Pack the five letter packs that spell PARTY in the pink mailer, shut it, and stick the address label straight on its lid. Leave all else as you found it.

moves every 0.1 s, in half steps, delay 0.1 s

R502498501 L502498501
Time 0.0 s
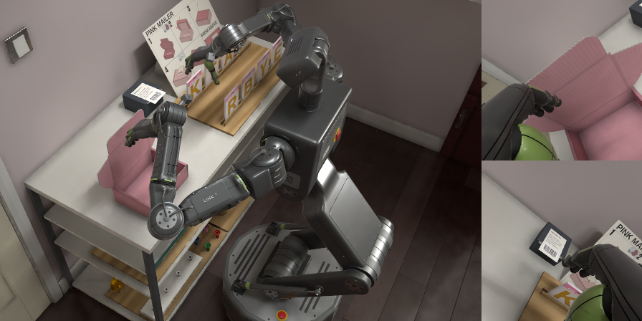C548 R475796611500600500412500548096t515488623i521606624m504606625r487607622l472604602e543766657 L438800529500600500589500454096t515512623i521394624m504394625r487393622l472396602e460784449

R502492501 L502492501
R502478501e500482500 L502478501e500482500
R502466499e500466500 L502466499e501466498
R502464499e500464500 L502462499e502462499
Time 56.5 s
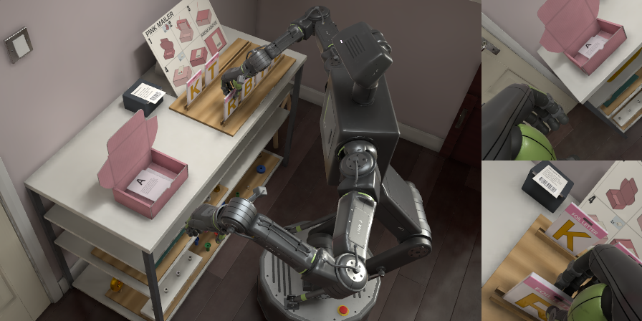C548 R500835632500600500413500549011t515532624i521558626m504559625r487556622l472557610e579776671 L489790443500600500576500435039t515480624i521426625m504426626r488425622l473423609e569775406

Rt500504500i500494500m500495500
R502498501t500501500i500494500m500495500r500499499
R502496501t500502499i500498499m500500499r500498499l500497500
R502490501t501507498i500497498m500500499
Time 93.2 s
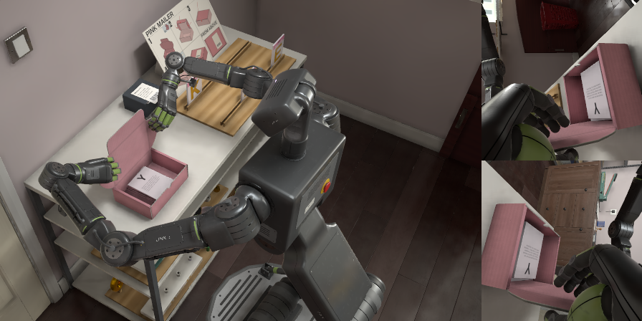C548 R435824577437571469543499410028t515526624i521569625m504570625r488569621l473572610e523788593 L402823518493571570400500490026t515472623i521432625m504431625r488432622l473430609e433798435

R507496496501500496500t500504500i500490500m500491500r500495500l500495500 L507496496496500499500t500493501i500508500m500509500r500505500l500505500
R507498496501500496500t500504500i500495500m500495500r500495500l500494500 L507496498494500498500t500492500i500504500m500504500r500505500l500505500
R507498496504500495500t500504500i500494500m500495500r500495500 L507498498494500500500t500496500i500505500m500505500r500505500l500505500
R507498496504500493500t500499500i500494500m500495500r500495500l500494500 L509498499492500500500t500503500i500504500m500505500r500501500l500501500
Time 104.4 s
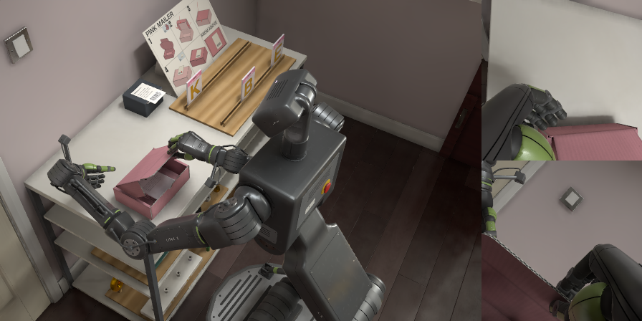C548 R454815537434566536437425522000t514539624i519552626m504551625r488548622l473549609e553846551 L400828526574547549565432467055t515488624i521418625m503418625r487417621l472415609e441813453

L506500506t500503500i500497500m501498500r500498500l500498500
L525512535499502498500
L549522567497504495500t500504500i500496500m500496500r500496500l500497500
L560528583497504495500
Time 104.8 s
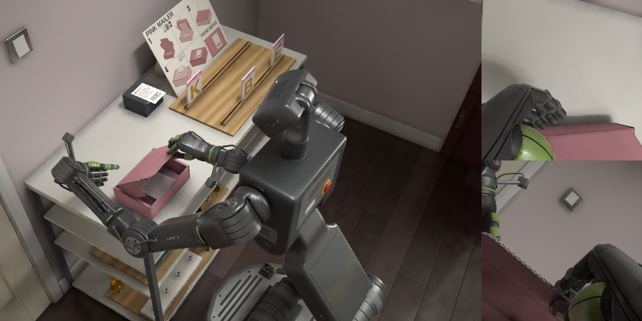C548 R454815538434566536437425522000t515539624i521552626m504551625r488548622l473549609e553846551 L404830532575546548564431467059t515490624i521416625m504416625r487415621l472413609e441814455

R501500502501502504500 L560528583497504495500t500504500i500496500m500496500r500496500l500497499
R501502502510504522500 L561528581497504495500
R503504503522504538500 L558528578497504495500t500503500m500497500r500497500l500497499
R505506504526502546500e554502516 L551526558497504497500l501500500
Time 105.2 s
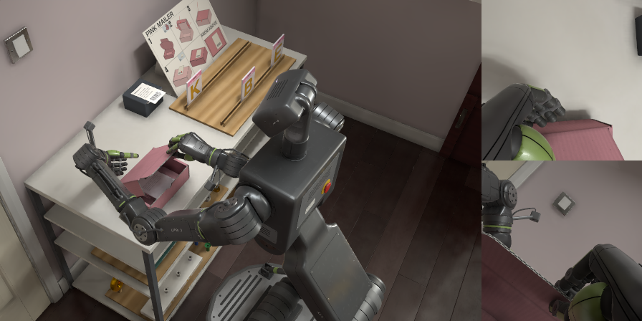C548 R454815538426553542449416517000t515539624i521552626m504551625r488549622l473549609e559847551 L418838552579544544559427466068t515494624i521412625m504412625r487411622l472409608e448816469

R503508503527502548500 L543522532m500499500r500499500
R504512499527502548500e520494523 L524512510l500500501
R506520495529502549500e501490532 L515504500502500501500
R503526497528500551500 L509502497503500503500
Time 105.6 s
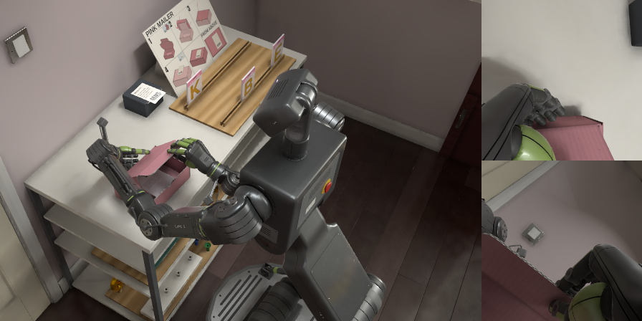C548 R455817539415515550481402498000t515539624i521552626m504551625r488549622l472550610e564846556 L423841556579544543560427466069t515495624i521412625m504411625r488409621l474407608e450818471

R502530499527498550500i498484493m500498499l501497499 L509502497l497502501
R500542500526500546500 L509500497501500502500r500502500l497502501
R498554501521500536500t501517493i500488495r501495497l501498499 L510500495501500502500
R495546503507498517500t502505499i503495499m500499500r500498499l501500500 L510502495503500503500l497503501
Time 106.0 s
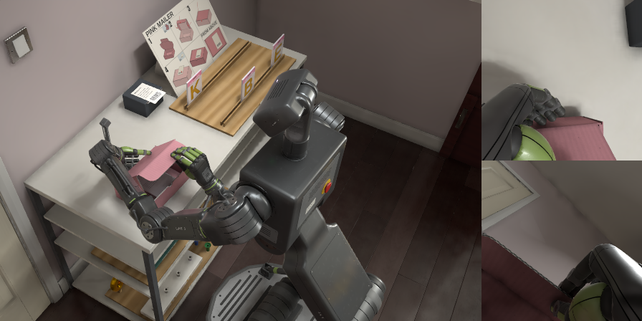C548 R456823538415481550511402481000t513540624i516552626m504552625r488550623l471550609e559844559 L424841556577547543562430465069t515495624i521412625m504411625r488409621l474407608e451819470

R495534503494498500500t501498501i504501501m500501500r500501500l500502500 L510502495505500506500
R498524499484498485500t501496500i502503500m500503500r500503500l500505501 L510502495505500506500l496503501e504514480
R499522498478500475500t501500500i501500500m500500499r501500500l500502500 L512502493505500506500t500501500l497505502e501512477
R499522498473500467500t501500499i500502500m500501499r501501500l500503500 L512502493504500507500t499501501r499503501l497504502e501512477
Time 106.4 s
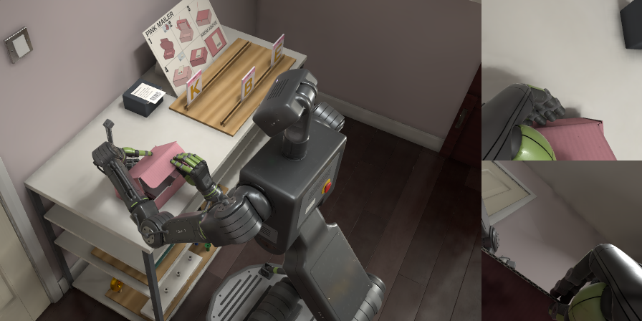C548 R456831538414489549506401488006t514534625i520555627m504556625r488553623l472553610e559845557 L424841555574549545566436462069t516495624i521412625m504411625r488409621l473407608e452822466

R498524499468500461500t500498499i500505499m500504500r500506500l500506500 L510504495504500507500e501510477
R498526499465500458500t501493498i500515498m501510499r500515498l500515500 L510504495505498506500
R498524499465500458500t501501498i501509497m501504500r500506498l500507500 L512504493505498506500t498501500
R498520499467500458500t501494498i501518496m501510499r500510498l500513500 L512504495505498506500r500502500l497504501
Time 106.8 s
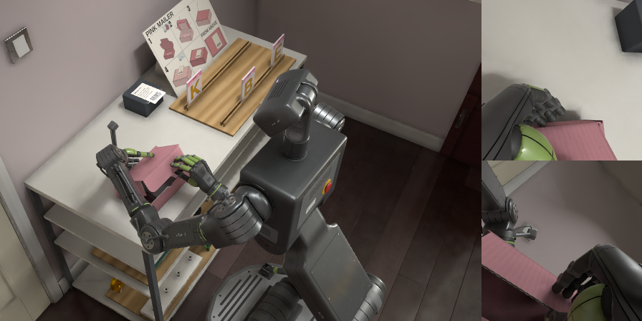C548 R456837538416525549478403511025t515526624i520566625m504566625r488564622l472563610e567847552 L425841555571552547570442459070t517496625i521412625m504411625r487411622l472408609e452824462

R499514498473500458500t500495500i501509499m501508500r500507500l501509500 L512504495503500505500t497500500l497504501
R499510498478500464500i500505501m500511500r500509500l501509500 L510504495503500505500
R498506499482498469500l500506499 L509504497503498503500r500499500
R498502501489498482500i500499502m499500501 L509504497501498502500t495498499
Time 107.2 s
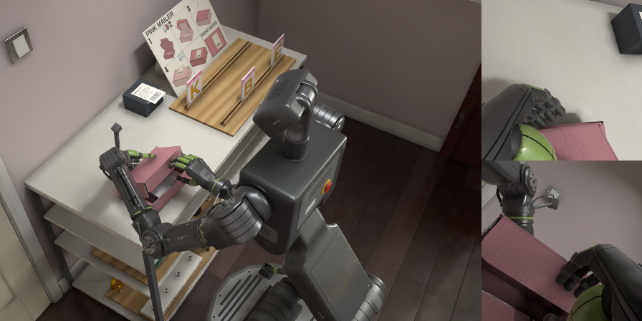C548 R457840537426553542454415526038t515521624i521574625m504575624r488572621l473573609e571849545 L426842554568554549573446457072t518498625i521412625m504411625r487412622l471412610e453826460

Ri500499501l500502500 Lt496500499l500499499
R499500502 Lt497495500i500502501m500502500l501497499
Rm500499501 L507502498t497489501i500505501m500503500
R501502502 L507502498t497493501i500503501m500502500
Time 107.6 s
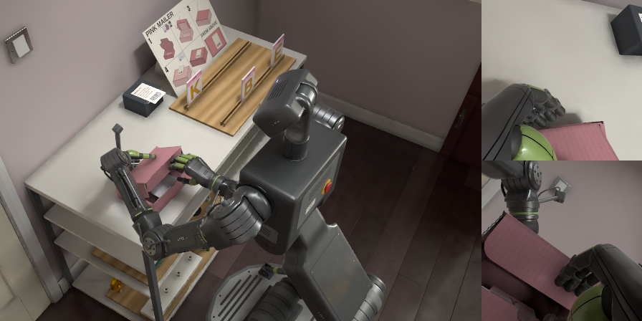C548 R457840537428555541452417528036t515521624i521572626m504573625r488573621l473575609e571849545 L426842554568554549573446458069t518496624i521413626m504412625r487411622l472410609e453826460

R511512505501502502500i501501500 L507504498503500505500t497496500i499500500
R519522508503502505500 L507508496505500510500t496500500i500498500m500499500
R517528505501502502500 L510510495508500515500i500498499
R512528502 L512512493511500520500t496501500i500498500
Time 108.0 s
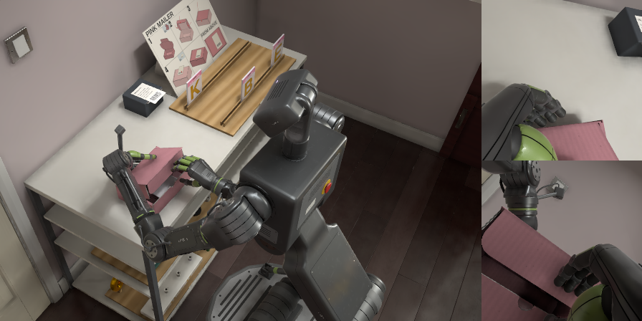C548 R460844537427553543454415527035t515521624i522571626m504572626r488573621l473575609e574849546 L427842554565556551576453456066t519494625i521413626m504412625r487411622l472409608e455828457

R509526499 L512510493513500521500m500499500
R509524497 L510510495511500520500
R517514493i499502500 L510510495511500520500t496501500
R522502490i499503500m500502500 L510510495511500520500
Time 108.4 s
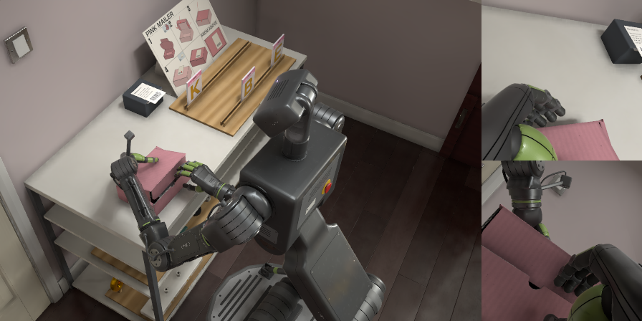C548 R462850536427553543454415527035t515521624i521571625m504571625r488573621l473575609e576849545 L428843554556561556582468452068t520494625i521412626m504412625r487411622l472408608e458833453

R528490483 L510510495513498521500t495502499
R535482488i500501500m500501500e524496503 L510512495512498522500t495501499
R542478525i500499500e538488534 L510512495512500522500t496499500i500501500
R545478570501498498500m500499500 L507510496513500521500
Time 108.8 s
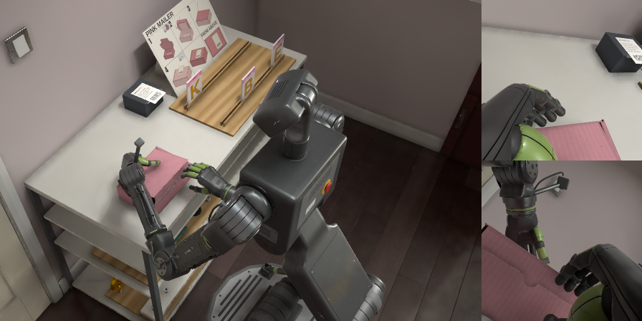C548 R469847536427553543454415527037t515521624i521573625m504573626r488573621l473575609e582847548 L429845553547563562585486450068t520495624i521412626m504411625r487411622l472408608e463836448

R547478592501496496500 L505510497511500518500t496500500
R544476595501496496500 L505510497507500517500i500499500
R528478599 L505510497505498512500t496501500
R511482602502498499500e526452579 L503502497t496499500i500502500m500502500r501501500
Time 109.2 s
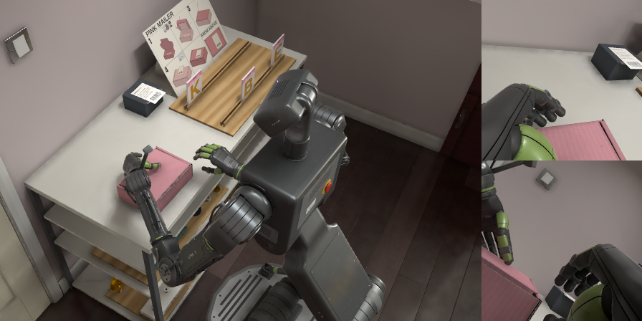C548 R478842557427555541451416525036t515521624i521573625m504572625r488573621l473575609e594839564 L429846553539564566586498450068t519495624i521412626m504411625r487411622l472408608e466839445

R492488600502498499500e507454573 L497466497t496494500i500505500m500503500l500501500
R476492599501498498500t500501500i500499500r500499500 L490426497499502502500t497489500i500511499m500505500r500507500
R463494595501498498500 L490410484497508510500t499487500i500510499m500505500l500502501
R454496590502498499500 L494426471491514516500t500488499i500510499m500506500r500510500l500503501
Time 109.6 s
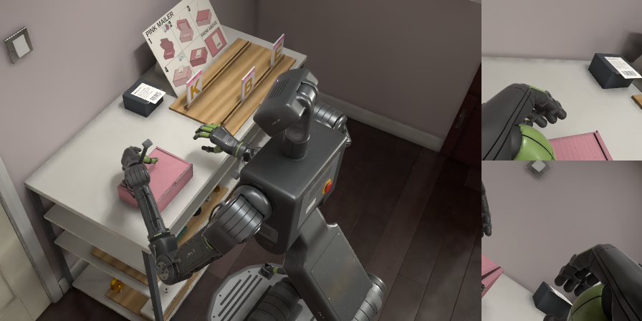C548 R473841579427555540450417523035t515522624i521572625m504572625r488573621l473575609e593830578 L428834552539566564585500448052t516486625i521421625m504416625r487416622l472410609e461835446

R450496589502498499500 L495456469487522523500t499498499i500501500m500505500r500505500l500507501
R450496589e458484533 L493484475485528529500t499498500i500504501m500505500r500505500l500511500
R450496589501500498500 L494496477484530531500t499499500m500505500r500506500l500511500
R450496589501498498500 L494498477482530532500i500504500m500510500l500510499
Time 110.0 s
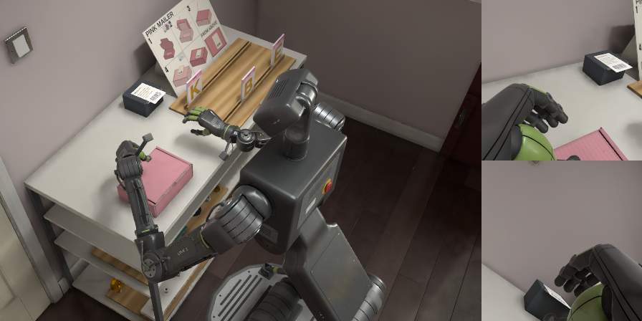C548 R461841599427556540448417522035t515522624i521572625m504572625r488572621l473575609e584827585 L426829546535580549573509432041t515481624i521426626m504422625r487423622l473421609e452828442

R450496587501498498500 L494498477482530532500t500497500i500506500m500507500r500506500l500504500
R450496587502498499500i500499500m500499500l500499500 L494498477484530533500t500492500i500506500m500509500r500506500l500508500
R450496587502498499500i501500500e441492515 L494498477484530533500t500491500m500505500r500506500l500505500
R451498583 L496498478482530530500t500490500i500506500m500510500r500511500l500510500
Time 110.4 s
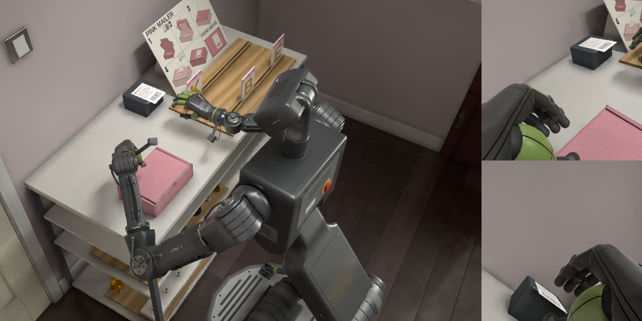C548 R450841619427557539447418520034t515522624i521571625m504572625r488572621l473574609e573826588 L424829540522593530552515416026t515474624i521433626m504432625r487431622l473430609e446822440

R460496569 L498498480486524525500t500491500i500506500m500505500r500506500l500505500
R470496551501498498500 L498498485490518518500t500497500i500506500m500505500r500506499l500505500
R475496542i499500500e454508488 L500498487491516516500t500497500i500505500m500504500r500504499l500504500
R478496537e456506487 L500498487490516518500t500497499i500503499m500502500r500507500l500507500
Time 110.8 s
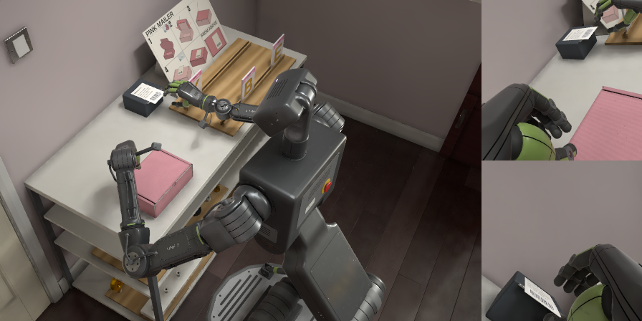C548 R442840632428558538446418520034t515522624i522571625m504571625r488572621l473574609e562826587 L423829537511598518536513408013t515467624i521439626m504439625r487439621l473436609e443818439

R487500521e473502494 L497500482487522523500t500497500i500506500m500505500r500505500l500505500
R496498505e490500499 L496500480486524525500t500497500i500506500m500505500r500505500l500505500
Re498502499 L500498487493516517500t500498501m500505500r500505500l500506500
Lt500497501i500506500m500505500r500505500
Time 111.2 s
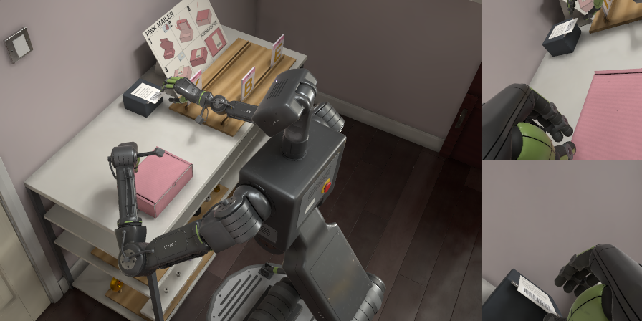C548 R440841635428558538445419520034t515522624i521572625m504571625r488572621l473574609e558827586 L422830533498600509521509403004t515464624i521446626m504445625r487445622l473443609e441815438

Lt500496500m500505500l500504500
L501498498t500494500
Lt500493498i500505498m500502499
Lt501485495i500508497m500504498
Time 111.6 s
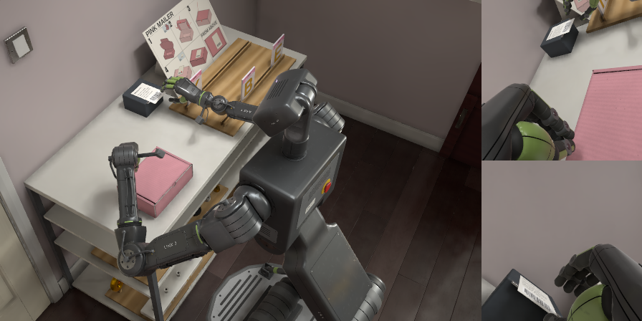C548 R440841635428558538445419520034t515522624i521572625m504571625r488572621l473574609e558827586 L422830533497600509520509402000t515460625i521449626m504449625r487449622l473447609e441815438

R499496496 L501500498t501489496i500506498m500503499
L499500496t501495498i500501499m500501500
Lt501497499i500500499
R501496498
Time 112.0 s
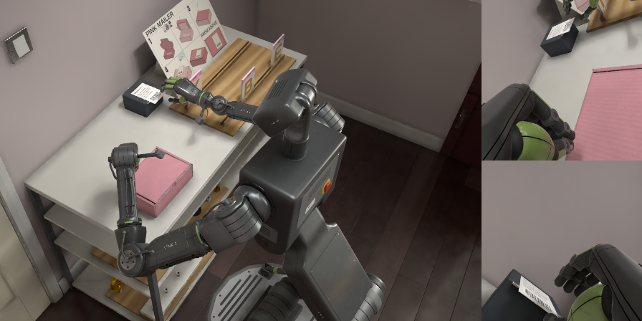C548 R440841635428558538445419520034t515522624i521572625m504571625r488572621l473574609e558827586 L422830533498600509520509403000t514460624i521451625m504451625r487449622l473447609e441815437

hold
Li500499500
Lt501496499
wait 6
Lt500496498
hold
hold
Lt501495499
R501498498t500503500i500497500m500497500r500497500l500497500 Lt501495499
R489510501i500498500m500499500
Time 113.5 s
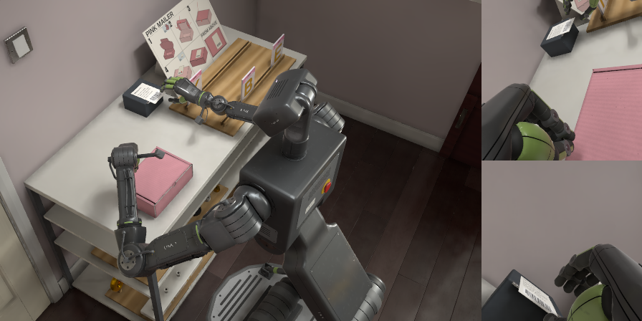C548 R440841635428558538445419520034t515522624i521571625m504571625r488572621l472573609e558827586 L422830533498600509520509403000t514460624i521451625m504451625r487449622l473447609e441815437

R474526504502500501500t500501500i500498500m500497500r500498500l500498500
R465526512t500504500i500495500m500495500r500495500l500495500
R461516517 Lt500496498
R473506513t500504500i500495500m500495500r500495500l500495500
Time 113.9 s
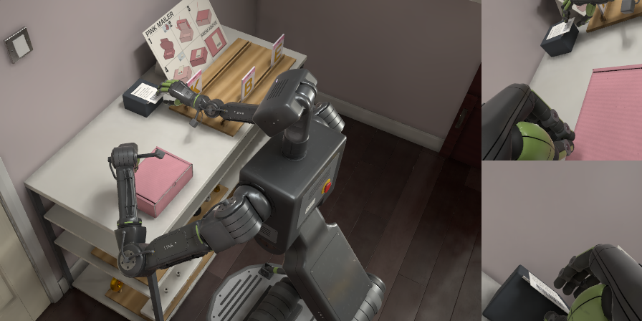C548 R432847637428557539445418519024t515526624i521566625m504566625r488567621l472568610e549820590 L422830533498600509520509403000t514460624i521451625m504451625r487449622l473447609e441815437

R491498503t500504500i500496500m500497500r500496500l500497500
R502496499500500500500
Rt500501500r500494500l500494500
Rt500505499i500496499m500497499r500494500l500493500
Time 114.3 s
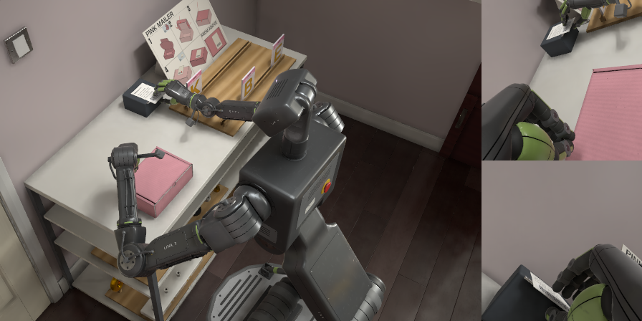C548 R431847638428557539446418519018t515530624i521562626m504563625r488563621l472565610e547818590 L422830533498600509520509403000t514461624i521451625m504451625r487449622l473447609e441815437

R501498498t500504500i500495500m500495500
Ri500495500m500495500r500495500l500494500
Rt500502500i500496500m500496500r500495500l500494500
Rt500503500i500495500m500495500r500495500
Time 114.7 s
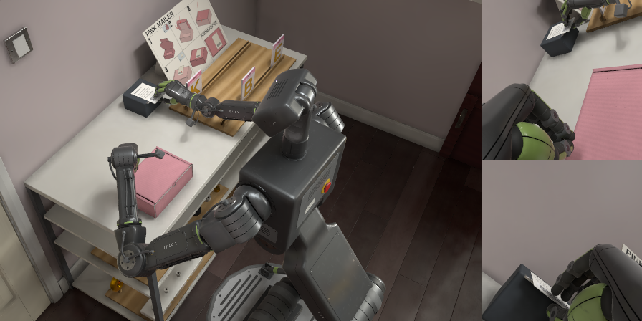C548 R431847638428557539445418519009t515534624i521557625m504558625r488555622l472556610e547818590 L422830533498600509520509403000t514461624i521451625m504451625r487449622l473447609e441815437

Rt500504500i500495500m500495500r500496500
Ri500495500m500495500 Li501498500
Rt500504500i500499500m500496500
Rt500502500i500498499m500499500r500498500l500498500
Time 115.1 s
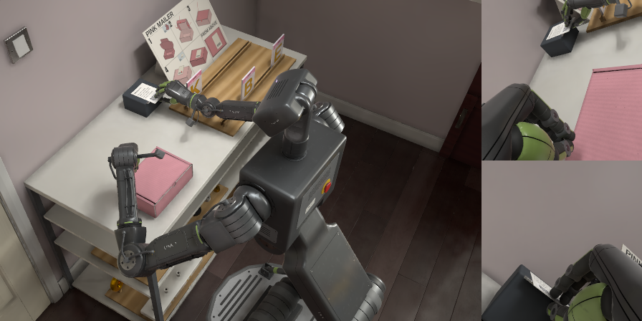C548 R431847638428557539446418519003t515535625i521554626m504553626r488551622l472553610e547818590 L422830533498600509520509403000t514460624i522451625m504451625r487449622l473447609e441815437

Rt500506498i500496498m500499499r500496500l500496500
Rt501510497i500493498m500498498
Rt501512496i500492498m500497498
R509482492m500496498r500498499
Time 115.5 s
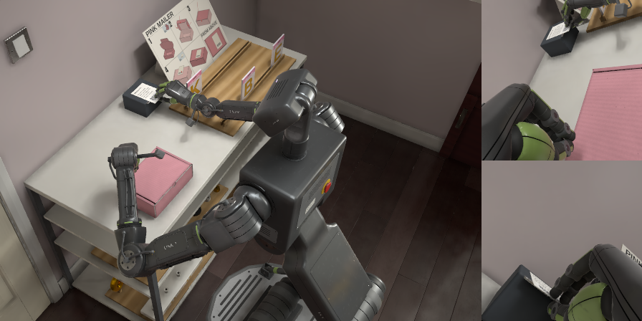C548 R431846638428557539446418519001t515537624i521553626m504553625r488549622l472550610e547818590 L422830533498600509520509403000t514460624i522451625m504451625r487449622l473447609e441815437

R519462487i499492497
R521454486i499491496m500496499
R516450490501500502500i499492497
R507452492503500505500
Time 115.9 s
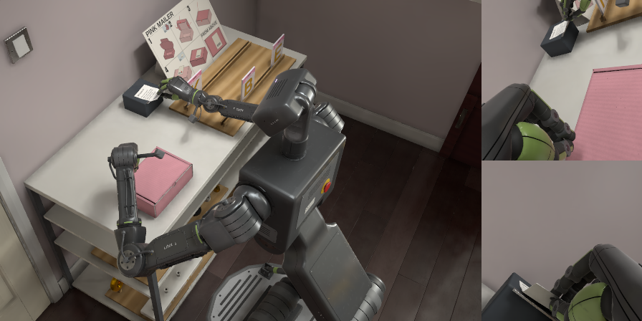C548 R434838636427557539446418519000t515540623i521551625m504551625r488547621l472549610e552824587 L422830533498600509520509403000t514460624i522451625m504451625r487449622l473447609e441815437

R504454495i499494498e507496504
R504454495501500502500e517472528
R508450473503500503500e530456545
R510448438503500505500e537456545
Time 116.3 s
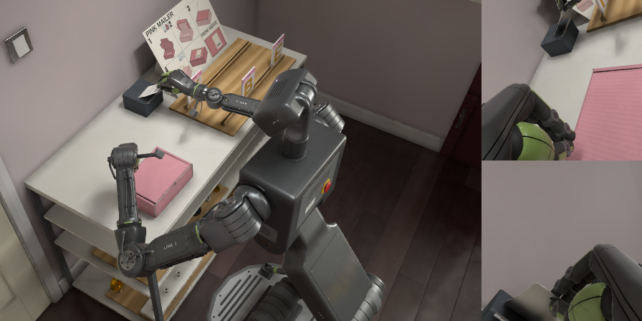C548 R435828634426554540448416517000t515540623i521551625m504551625r488547621l472549610e556820592 L421830533498600509520509403000t514460624i522451625m504451625r487449622l473447609e441815437

R513464410 Li500499500
R513486395500502500500
R511498388
R509500390
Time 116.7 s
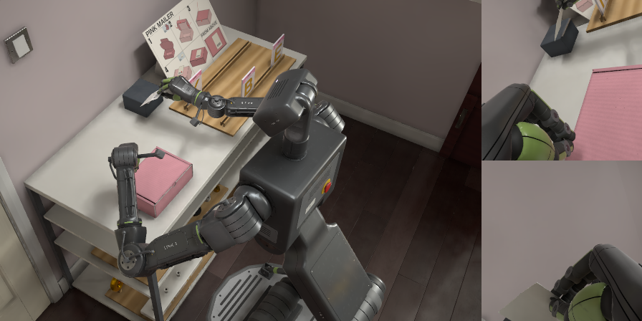C548 R437824615425553541450415517000t515540623i521551625m504551625r488547621l472549610e561817595 L422830533498600509520509403000t514460624i522452625m504451625r487449622l473447609e441815437

R509500390500500500500e495518484
R509498390e487520481
R511498390500502500500e485534468
R511500388e481542459
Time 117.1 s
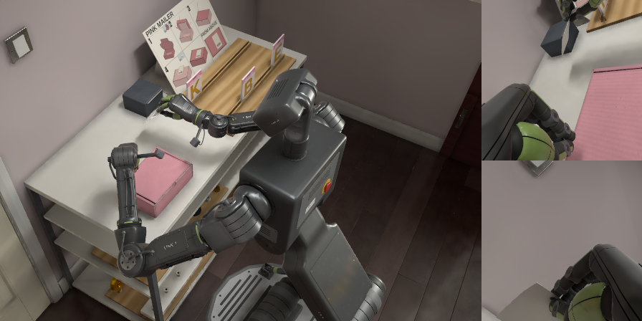C548 R440824588426553542450415518000t515540623i521551625m504551625r488547621l472549610e560824590 L422830533498600509520509403000t514461624i522452625m504451625r487449622l473447609e441815437

R511498390
R510498392500500500500
R511498390500502500500 Li500498500
R511500388e465536443
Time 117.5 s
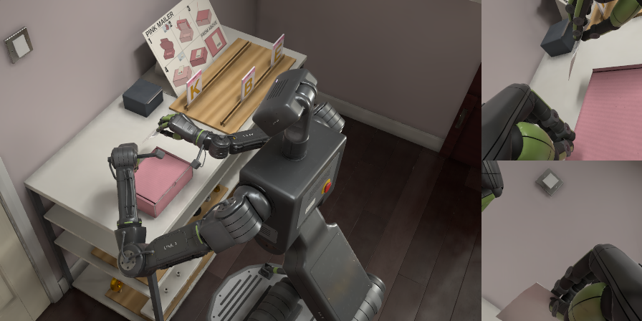C548 R442824565426553542450415518000t515540623i521551625m504551625r488547621l472549610e555832579 L422830533498600509520509403000t514460624i522452625m504451625r487449622l473447609e441815437

R511498388
R511498390
R507498421
R504498466500500500500
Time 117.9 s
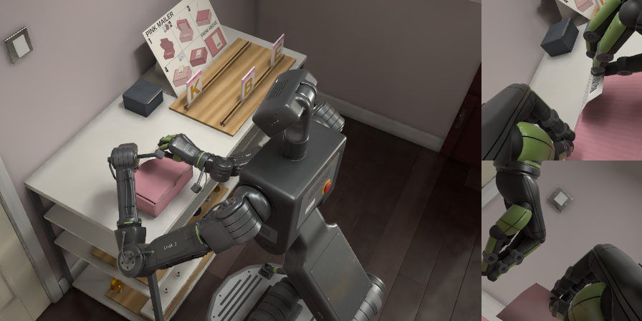C548 R444824543426553543450415519000t515540623i521551625m504551625r488547621l472549610e549839566 L421830532498600509520509403000t514461624i521451625m504451625r487449622l473447609e441815437

hold
R501498502
hold
R501506504498504501500
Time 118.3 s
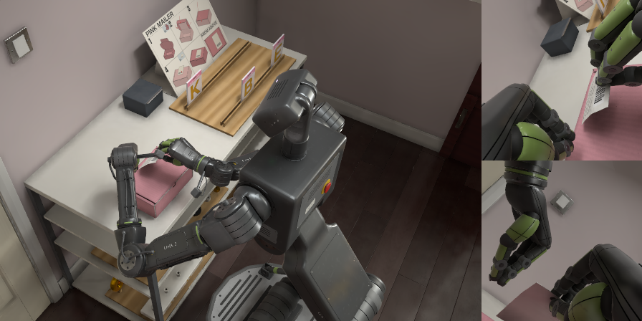C548 R444824542427553543450415519000t515540623i521551625m504551625r488547621l472549610e549839565 L421830533498600509520509403000t514461624i521451625m504451625r487449622l473447609e441815437

R501520511495510503500
R508530507496510505500e509506490
R518534497500504508500
R524536489503502509500
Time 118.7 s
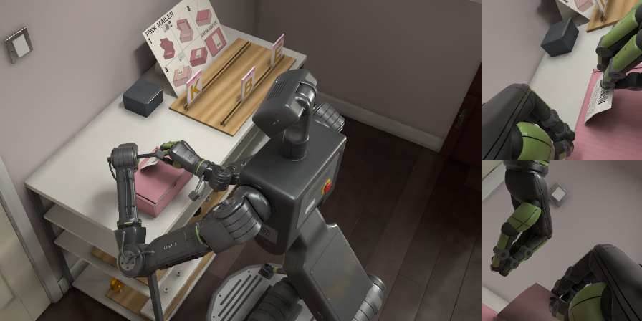C548 R445830543427551546454414523000t515540623i521551625m504551625r488547621l472549610e551841563 L421830533498600509520510403000t514461624i521451625m504451625r487449622l473447609e441814437

R527536485505500510500
R522528490504500507500
R509512497
hold
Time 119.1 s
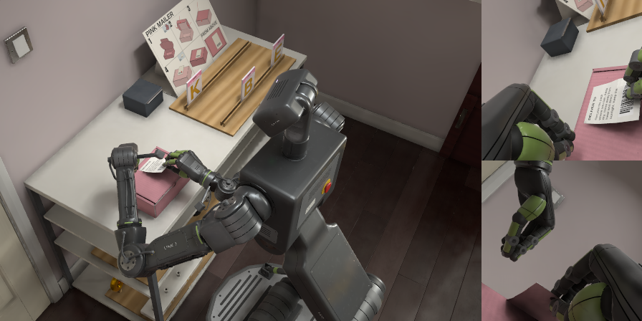C548 R449835541425546547459411521000t515540623i521551625m504551625r488547621l472549610e555842562 L422830532498600509520509403000t514461624i521451625m504451625r487449622l473447609e441815437

hold
hold
hold
hold
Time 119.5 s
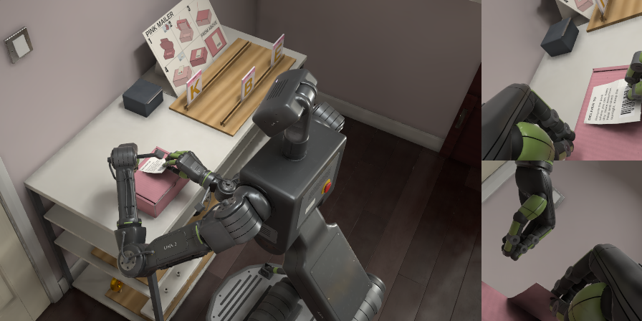C548 R449836541425546547459411521000t515540623i521551625m504551625r488547621l472549610e555842562 L421830533498600509520509403000t514460624i521451625m504451625r487449622l473447609e441815437

R503498503i499493497m501497498
hold
hold
R502496501 L505498504500502500500
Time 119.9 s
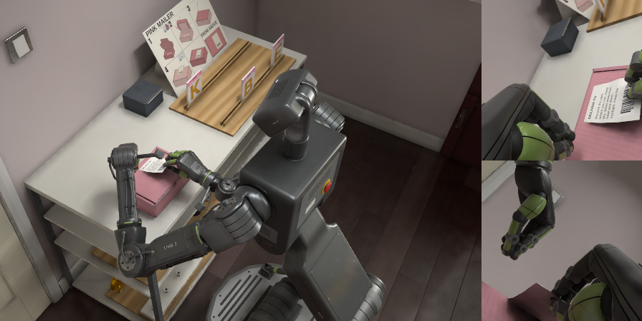C548 R449836541425546547459411521000t515540623i520551625m504551625r488547621l472549610e555842562 L421830533498600509520509403000t514460624i521451625m504451625r487449622l473447609e441815437

R501492496502502501500 L514506523501518498500
R500490494 L524514543502536494500
R500500494501502502500 L532518554502544492500
R505508497501500504500 L532520552502544494500
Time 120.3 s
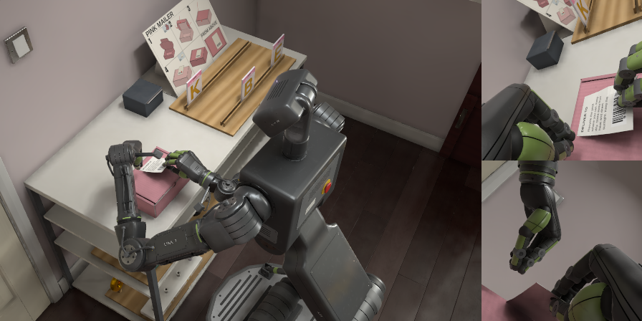C548 R449835540425545548460411521000t515540623i520551625m504551625r488547621l472549610e555843561 L426833540504599510499510400000t514460624i521451625m504451625r487449622l473447609e441814445

R507512496503500505500 L529522549504542495500
R507512496503500505500 L526526539504536495500
R505506497 L516532522501520498500
L508534507
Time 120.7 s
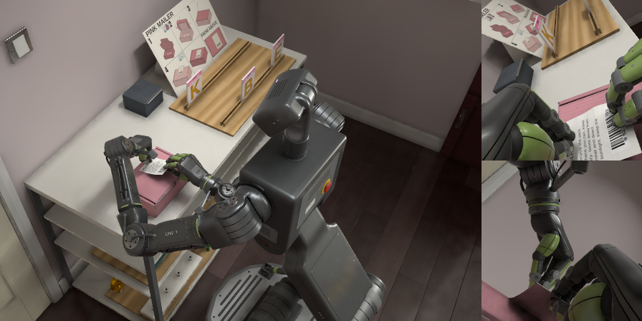C548 R450837540424542549462409519000t515540623i520551625m504551625r488547621l472549610e555843560 L431838549510599510475512404000t514460624i521451625m504451625r487449622l473447609e442814453

L505530497503500505500
L506520495506500508500
L505514497508500509500i501498500
L505516497506500508500t501493497i500500499m500501499
